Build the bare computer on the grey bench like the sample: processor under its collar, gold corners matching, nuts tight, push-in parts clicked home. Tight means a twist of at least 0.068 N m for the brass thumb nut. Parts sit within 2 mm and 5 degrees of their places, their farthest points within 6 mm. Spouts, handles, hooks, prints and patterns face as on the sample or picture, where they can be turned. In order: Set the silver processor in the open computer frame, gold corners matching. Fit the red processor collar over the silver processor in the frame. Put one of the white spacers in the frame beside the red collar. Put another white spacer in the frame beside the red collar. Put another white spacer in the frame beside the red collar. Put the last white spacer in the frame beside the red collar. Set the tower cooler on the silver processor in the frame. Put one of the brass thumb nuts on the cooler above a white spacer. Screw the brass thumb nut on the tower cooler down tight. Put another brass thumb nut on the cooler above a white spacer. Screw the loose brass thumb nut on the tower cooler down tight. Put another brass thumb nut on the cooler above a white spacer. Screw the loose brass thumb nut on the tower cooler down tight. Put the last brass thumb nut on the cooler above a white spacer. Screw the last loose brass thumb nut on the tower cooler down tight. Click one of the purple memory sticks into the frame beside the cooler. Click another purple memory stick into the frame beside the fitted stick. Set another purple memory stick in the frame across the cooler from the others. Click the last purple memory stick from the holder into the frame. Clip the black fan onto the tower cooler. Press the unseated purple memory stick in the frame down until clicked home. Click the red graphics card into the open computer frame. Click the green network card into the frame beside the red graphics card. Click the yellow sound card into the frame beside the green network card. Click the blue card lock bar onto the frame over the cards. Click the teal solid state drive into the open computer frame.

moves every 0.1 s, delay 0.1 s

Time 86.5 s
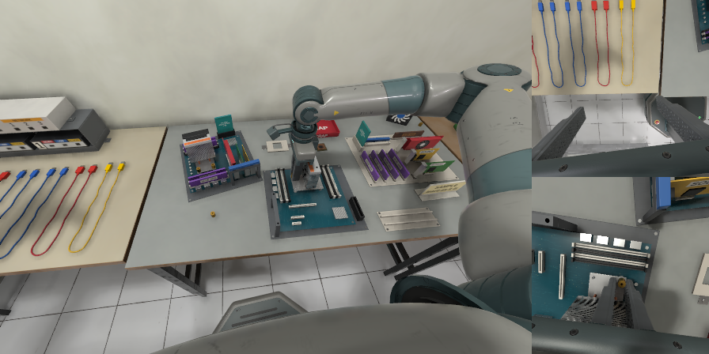C552 R526634357500600500490500599016e608553342 L361567297500600500597500523128e345502214 E488552

R481500503
R481500496e482500509
R489500492e490498505
R506499493
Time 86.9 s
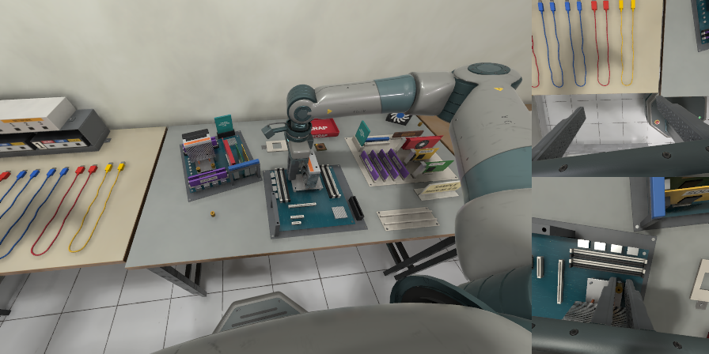C552 R521634356501600500490500600016e604552344 L361567297500600500597500523128e346502214 E488552

R520499496
R520498503
R512499507
R495499507
